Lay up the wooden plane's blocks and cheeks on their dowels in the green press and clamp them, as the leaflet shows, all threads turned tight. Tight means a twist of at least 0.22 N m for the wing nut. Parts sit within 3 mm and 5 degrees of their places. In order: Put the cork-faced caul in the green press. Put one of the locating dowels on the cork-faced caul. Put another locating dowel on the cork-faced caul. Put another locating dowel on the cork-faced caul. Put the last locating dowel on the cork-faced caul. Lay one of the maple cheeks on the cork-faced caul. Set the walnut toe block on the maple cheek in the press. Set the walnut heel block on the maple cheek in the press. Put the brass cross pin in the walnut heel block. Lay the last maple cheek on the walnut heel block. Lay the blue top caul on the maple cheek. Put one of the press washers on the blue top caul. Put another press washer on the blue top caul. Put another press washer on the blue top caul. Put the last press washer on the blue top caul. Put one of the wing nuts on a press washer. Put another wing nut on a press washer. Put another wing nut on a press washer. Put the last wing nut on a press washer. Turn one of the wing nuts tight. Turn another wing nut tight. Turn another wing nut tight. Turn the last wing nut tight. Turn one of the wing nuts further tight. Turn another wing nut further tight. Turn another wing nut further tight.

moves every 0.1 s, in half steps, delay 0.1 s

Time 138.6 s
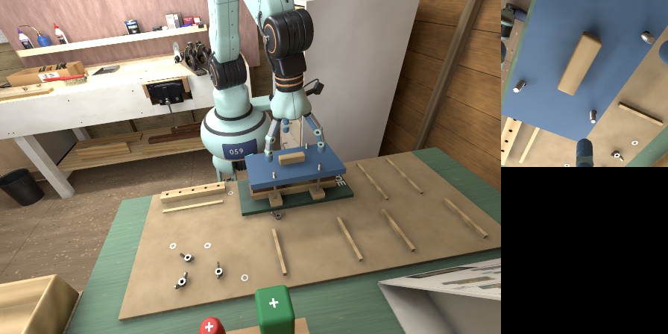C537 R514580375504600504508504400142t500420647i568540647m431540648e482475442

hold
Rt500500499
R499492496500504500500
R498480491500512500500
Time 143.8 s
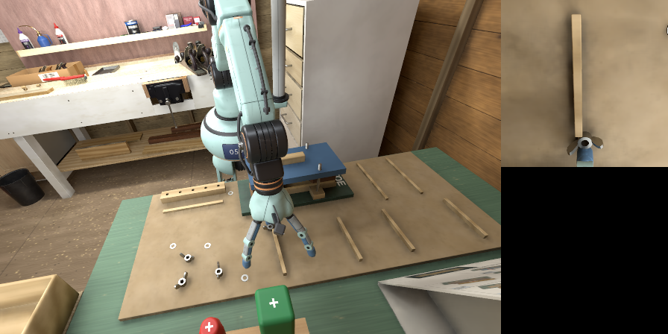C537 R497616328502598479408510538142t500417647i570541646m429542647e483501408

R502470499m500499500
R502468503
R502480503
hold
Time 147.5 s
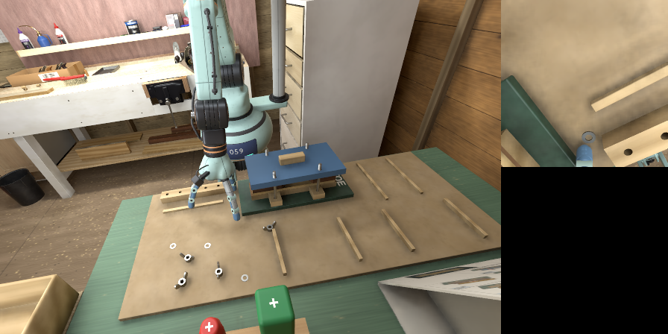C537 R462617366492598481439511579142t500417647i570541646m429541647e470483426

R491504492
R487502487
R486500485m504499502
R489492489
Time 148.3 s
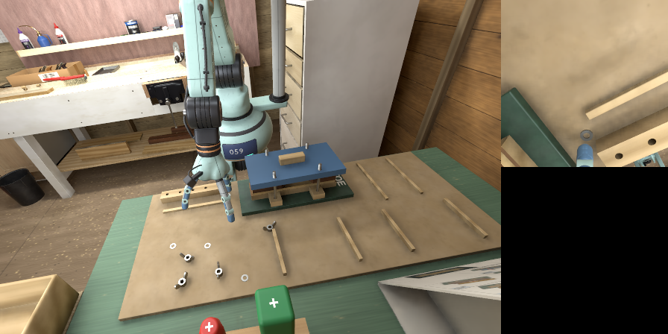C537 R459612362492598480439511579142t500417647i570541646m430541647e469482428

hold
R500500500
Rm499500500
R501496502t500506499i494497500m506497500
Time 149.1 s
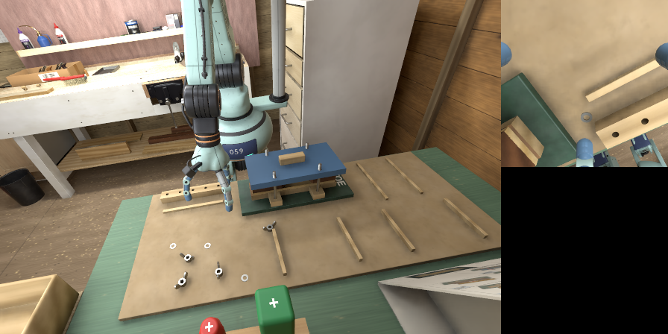C537 R460607366493598484440509579121t500430646i559534647m441534647e469479432

R515498539515502493500t500506500i490494500m510494500
R515500539515502493500t500505500i490494500m510494500
R514508537514502495500t500507500i490494500m510494500
R513516533511502494500t500508500i490494500m510494500
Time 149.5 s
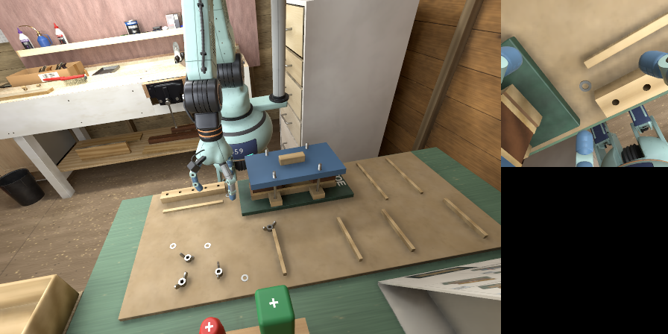C537 R464607375497600495441503581097t500438647i546527647m453527647e469478434

R511526524509502495500t500509500i490494497m510494498
R507532515508502497500t500509500i490494493m510494494
R503534508t500509500i490494490m510494490
R500534503t500509500i489494489m511494488
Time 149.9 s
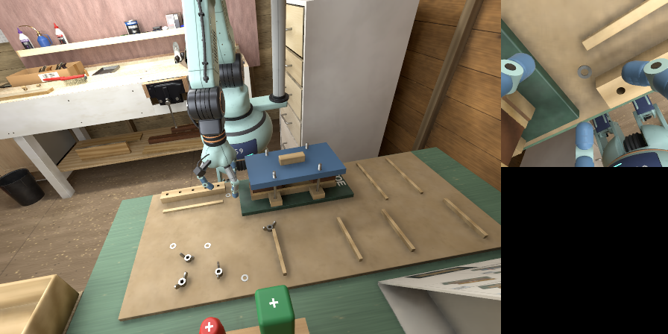C537 R465614379500600500443500582069t500450647i533519640m466519641e469480429

R500536503t500512494i490494492m510494491
R500532500t500512491i491494496m509495496
R500518500t500512488i492495499m509495499
R500506500t500512491i495497500m505497500
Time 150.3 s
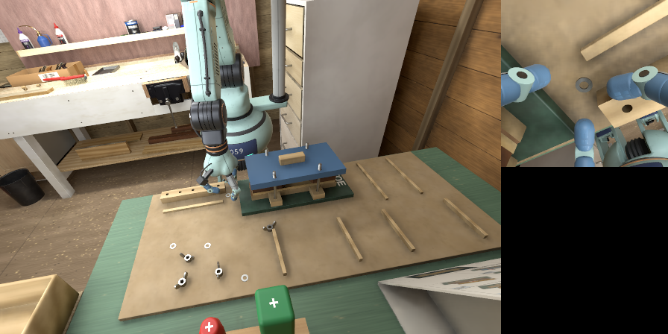C537 R465620379500600500442500582041t500465638i522512633m478513633e469484425

Rt500509495i496498500m504498500
Rt500507498
Rt500505500
Rt500504500
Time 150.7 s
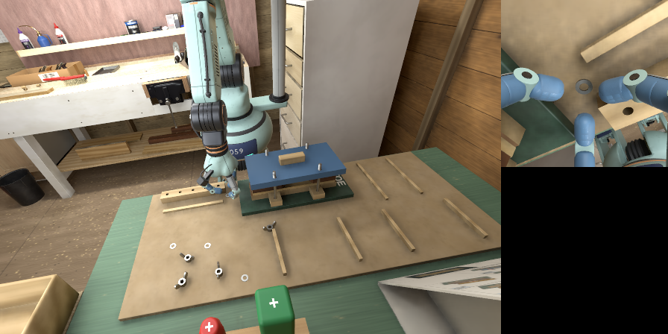C537 R465620379500600500442500582029t500475633i518510633m481511633e469484425

Rt500504499i499500499m501499499
Rt500503500i500500499
Rt500502500
hold
Ri500500501
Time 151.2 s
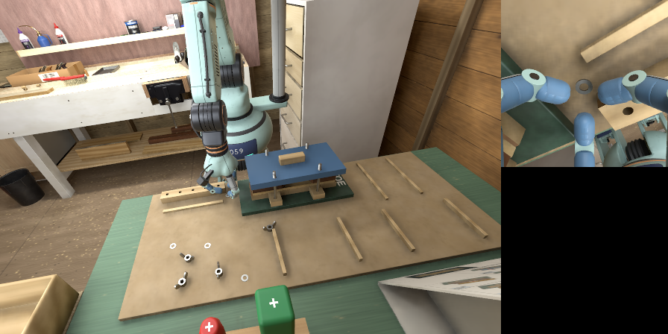C537 R465620379500600500442500582025t500479633i518510633m482510632e469484425

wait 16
R500510500
R500518500
R500518500
R500514500
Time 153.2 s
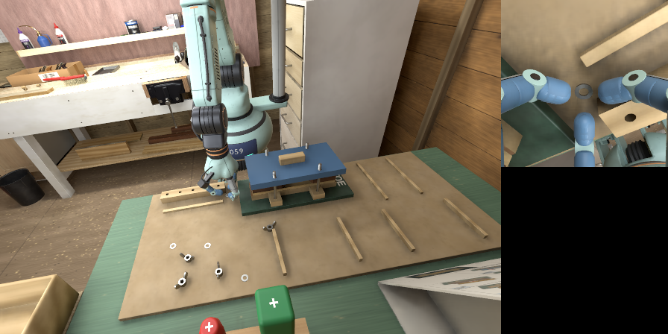C537 R465623379500600500442500582025t500479633i518510633m482510632e469485423

R501512502
R501510502
hold
hold
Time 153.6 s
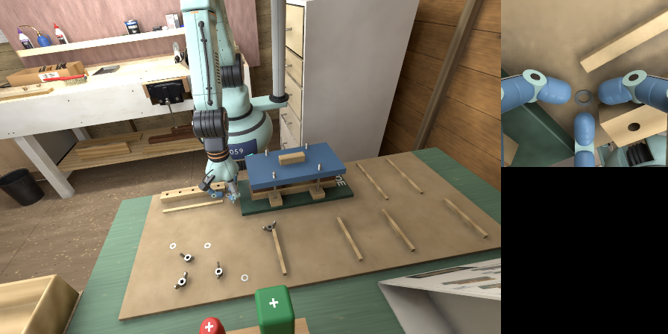C537 R465625379500600499442500582025t500479633i518510632m482510632e469486421

Rt500505500i496498500m504498500
hold
hold
Rt500504500i496498500m504498500
Ri496498500m504498500
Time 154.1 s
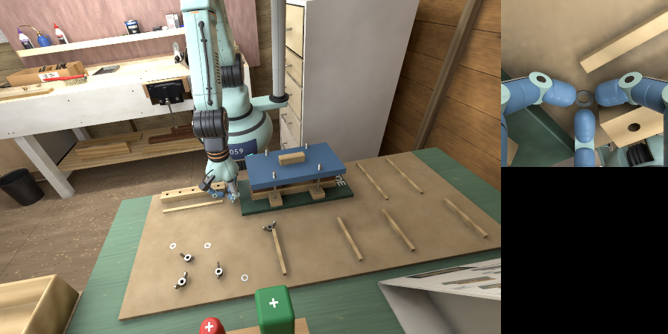C537 R465625379500600499442500582016t500484632i515509632m486508632e469486421

Rt500504500i496498500
Rt500504500i496498500m504498500
Rt500504500i496497500m504498500
Rt500499500i500499500m500500501
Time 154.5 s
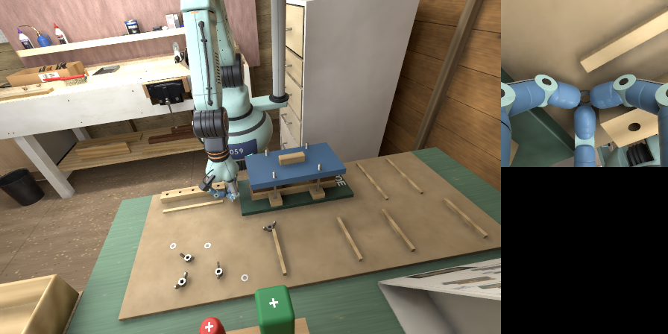C537 R465624379500600499442500582009t500488633i512507633m489506633e469486422

Rt500501499i497498498m503498498
Rt500503497i495497496m504497496
Rm504498497
Ri496498497
Rt500503498
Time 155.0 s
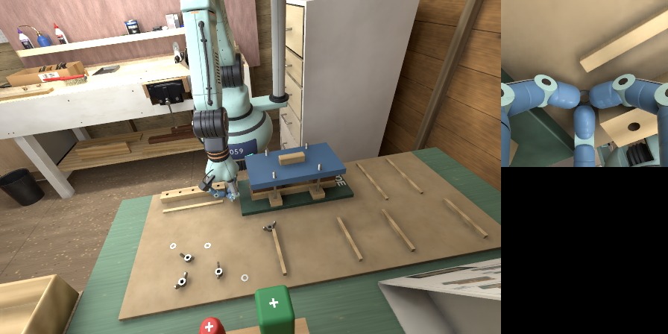C537 R465625379500600500442500582010t500487632i512507632m489506632e469486422

hold
hold
R500496500
R500488500
R500478500
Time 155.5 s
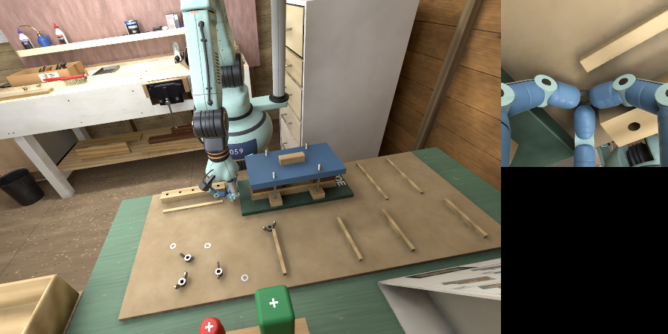C537 R465624379500600500442500582010t500487632i512507632m489506632e469485422

R500468500
R500448500
R500426500
R500410500
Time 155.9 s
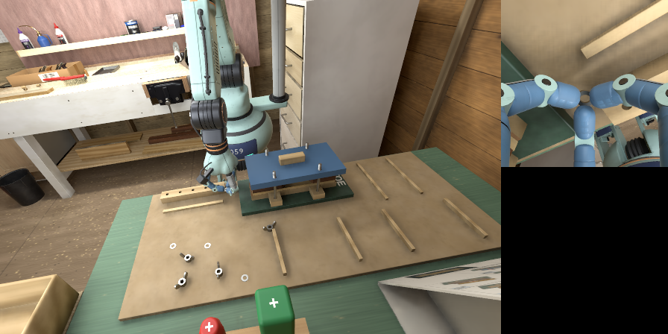C537 R465617379500600499442501582010t500487632i512507632m489506632e469482428

R503402500
R521406504502496499500
R547420509502494499500
R574450514501492502500
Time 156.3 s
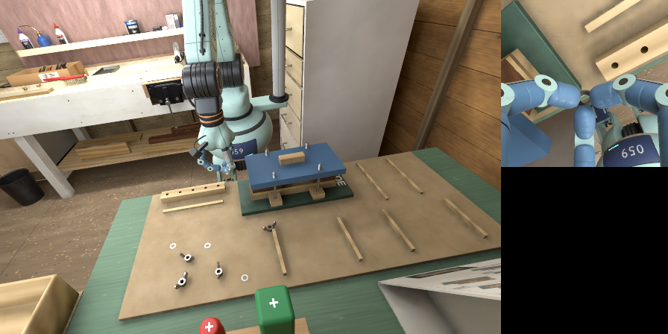C537 R469594380500600499441501581010t500487632i512507632m489506632e471472446

R593478519501488502500
R601492523502488499500
R601496523502488499500
R601496523502488499500
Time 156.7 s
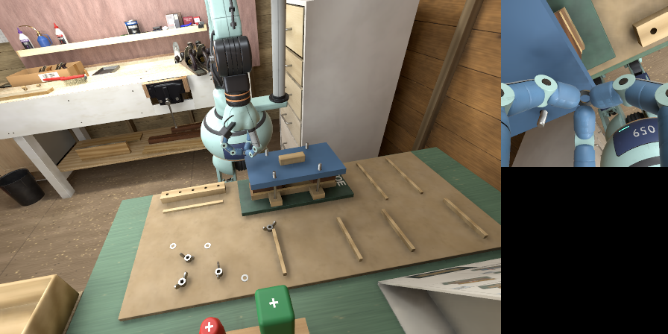C537 R489589384499600499435500576010t500487632i512507632m489506632e475471450

R603496521500488497500
R603496521500488497500
R603496521500486497500
R597498521500488497500
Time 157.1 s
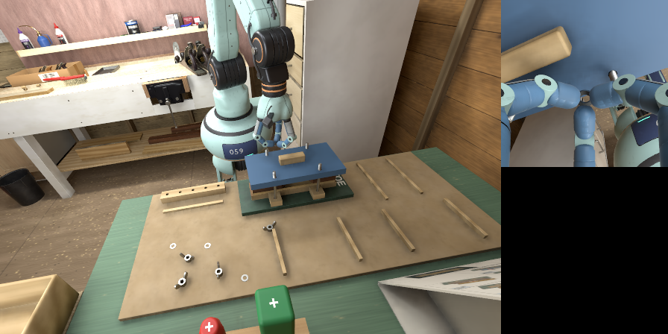C537 R511588389499600499428500569010t500487632i512507632m489506632e481472450

R585504518502490499500
R560514512502492499500
R536522507
R515518503
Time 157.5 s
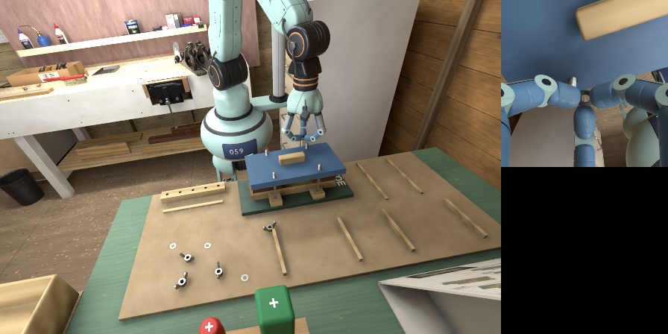C537 R527589393499600500423499564010t500487632i512507632m489506632e486473447

hold
hold
hold
R502504499
